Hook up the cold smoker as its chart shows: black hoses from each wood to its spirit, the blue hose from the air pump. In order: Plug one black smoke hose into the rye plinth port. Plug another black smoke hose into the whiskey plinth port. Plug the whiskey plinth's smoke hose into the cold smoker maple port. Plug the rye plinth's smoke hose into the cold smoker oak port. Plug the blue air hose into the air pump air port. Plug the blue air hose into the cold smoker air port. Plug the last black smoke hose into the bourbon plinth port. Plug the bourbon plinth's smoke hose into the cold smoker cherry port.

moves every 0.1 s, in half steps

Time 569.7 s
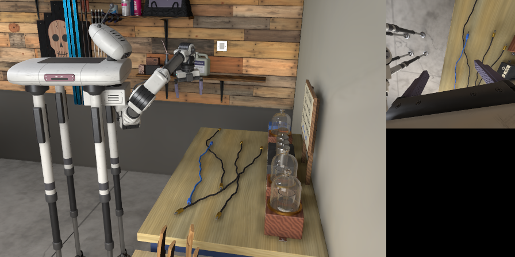C519 R497606695505599510597492523110e447591623

hold
Re512510499
Re532526497
Re546540496
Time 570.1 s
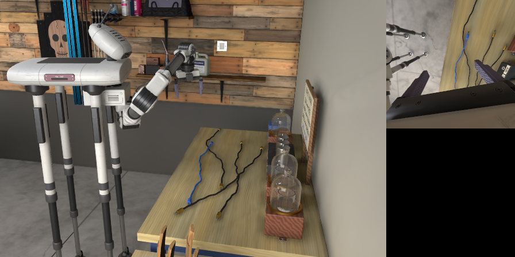C519 R497606695505599510597492523110e450593623

hold
Re517516500
hold
hold
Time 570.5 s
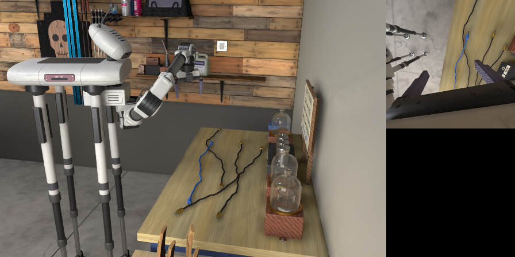C519 R497606695505599510597492523110e455597623

hold
B502499497
B510496486
B523491468
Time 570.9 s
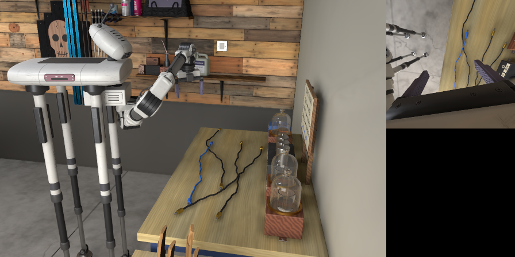C519 R498605691506599509597492521110e455597621

B535486450
B542483440
B543482438
B539484445
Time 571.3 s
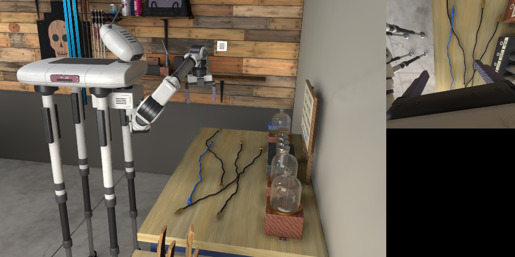C519 R513606662507599509600493505110e458597602

B529488458
B516494478
hold
hold
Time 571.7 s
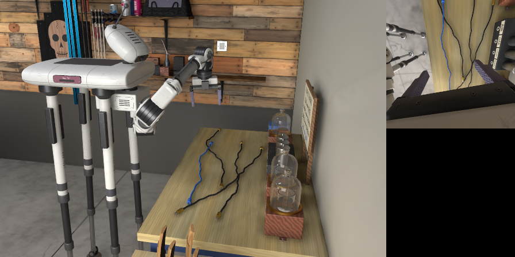C519 R517606651507599508600493499110e459597591

hold
hold
hold
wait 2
R503500500
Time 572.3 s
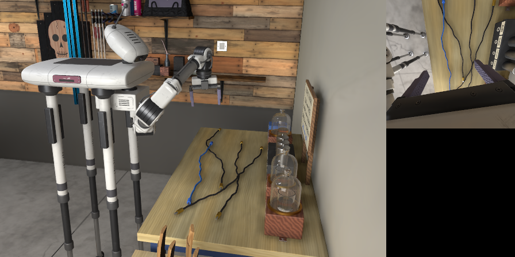C519 R517606651508599508600492499110e459597591

R508502501501500494500
R517504500501500492500
R524506500502498486500e492506496
R534506500502498482500e489504495
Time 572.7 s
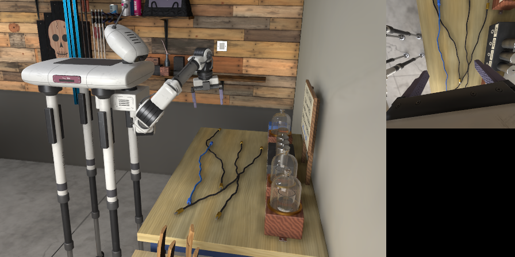C519 R520607651514599509599486500110e459598591

R540506498501498477500e488508494
R549504497502496472500e490512493
R558502495501494467500e489514491
R566498492499492461500e486514490
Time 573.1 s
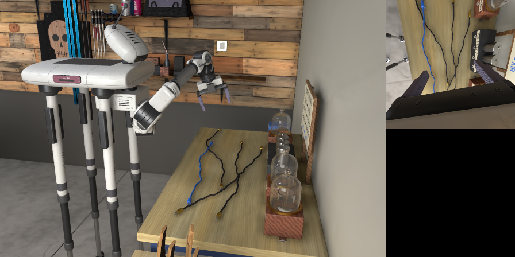C519 R531607651533594511594466503110e456600589

R570492492497492458500e486516490
R575484488495490452500e483520490
R577476487490486448500e480520490
R576466485486484443500e479522488
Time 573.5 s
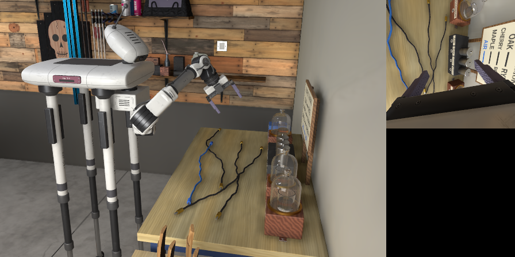C519 R546604649561579511578438513110e453603588

R571456486481482440500e476524487
R567444487478480435500e476528487
R559434490472478434500e472526488
R548424495468478432500e470524489
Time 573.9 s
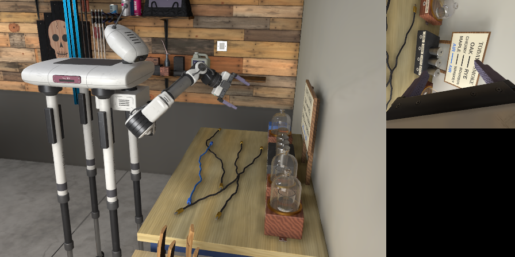C519 R559593646587547511541415533110e449608585

R533414498463478431500e467518492
R519410506461478432500e464512494
R507408510462480436500e457498499
R496412515461480439500e454490504
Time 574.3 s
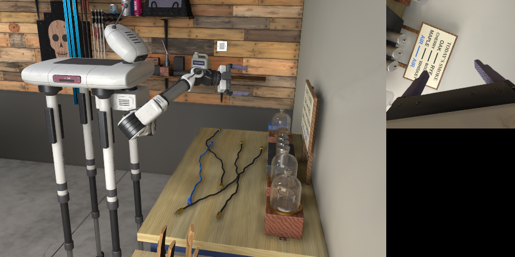C519 R562575648598508518496419558110e442610584

R487416519459478443500e451482508
R476426525456476445500e451480511
R468436530453476448500e452476512
R462450537449474450500e459480512
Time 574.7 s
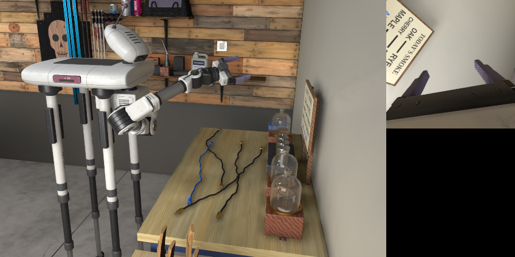C519 R557561653591480536459449576110e432605586

R462466540443474452500e471484511
R465484537440472454500e481488508
R472508533439474460500e492496503
R480536527439474470500e501496502
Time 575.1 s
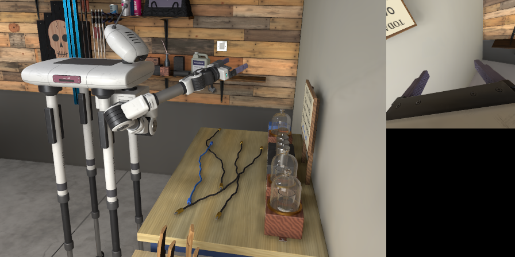C519 R551559660575475561436497577110e427602588

R486558518438476478500e503498500
R489582508433478486500e503496500
R492604496429482494500e503498500
R495620479430484501500e503498500
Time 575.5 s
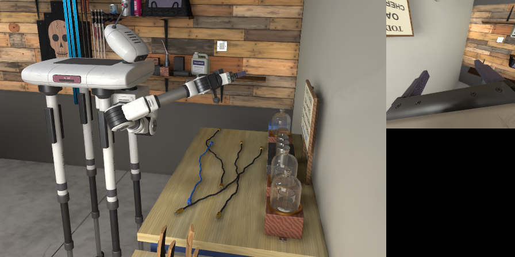C519 R548577660564502577427535559110e428602588

R496632461428486510500e504496502
R497638441429490514500e504494502
R496640422429494521500e501494502
R490640404430498526500e501494502
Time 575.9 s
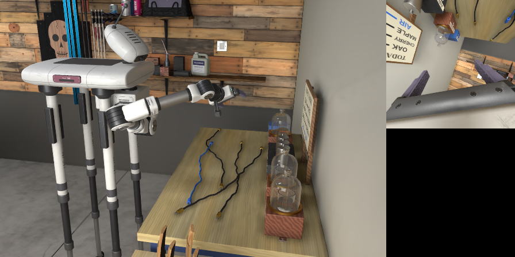C519 R547604647556544570419549533110e428602588

R485632386432502529500e502494503
R478622373434504532500e502494503
R469610364437508535500e502492503
R463594359440512536500e504492502
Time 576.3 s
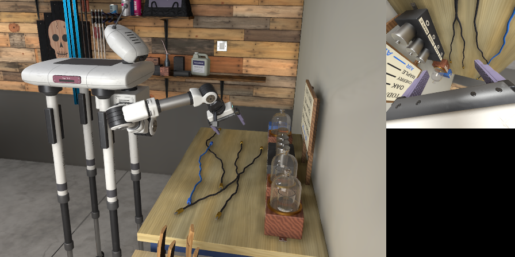C519 R542628622543580541410540515110e429602588

R456578357442516536500e501494502
R453562359447518536500e504494502
R448548365451520535500e502494503
R444534373454520533500e501494502
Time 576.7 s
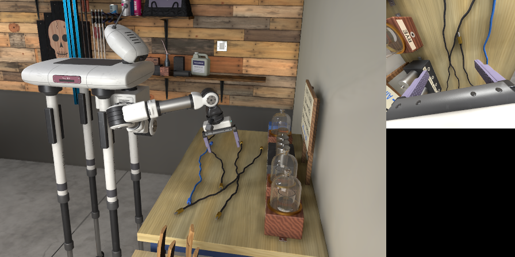C519 R532640594524597505404523516110e429602588

R441522383456520531500e501496502
R442510391461520531500e503496500
R444504405465520527500e503498500
R448496417470520524500e501496502
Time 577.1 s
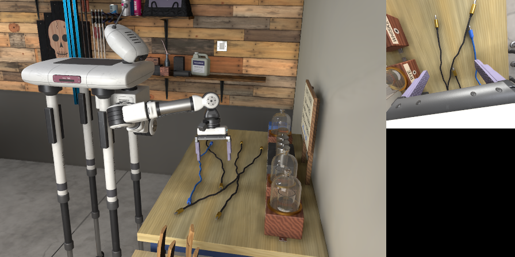C519 R521642573503598478404509525110e429601588

R452494429474518521500e501498502
R457490440477516519500e501498502
R462490451479514515500e500498500
R468490462482512513500e500498500
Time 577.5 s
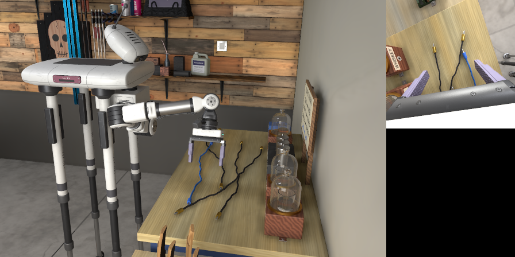C519 R512640561489592464406502534110e429601588

R475492471487510509500e500498500
R484494482490506507500e503500500
R490496490495504503500
hold
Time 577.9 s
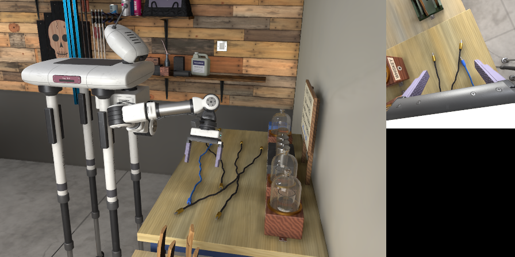C519 R509639558483590459408500538110e429601588

hold
hold
R517504493498500501460
R535512487498500501460
R561524476500498500460
